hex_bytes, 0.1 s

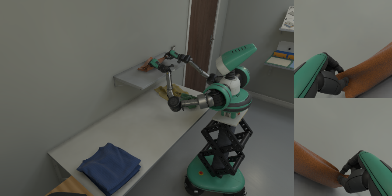R 171 751 1952, -67 57 47, -47 -82 33, 0, tips 16 43 122, 15 60 126, 7 45 62, -10 43 56, -22 42 51. L 15 749 1763, -57 57 59, 39 82 -41, 0, tips 17 -43 122, 16 -61 126, 7 -45 63, -10 -43 56, -22 -42 51. Base. Camera 1170, -1 53 85, 100 2 0

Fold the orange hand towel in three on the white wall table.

8057A17F184C7EA80FFFF80080080080080080080080080080080080080080080081086B7F47C08027FBFFF800800800800800800800800800800800800800800800800800800
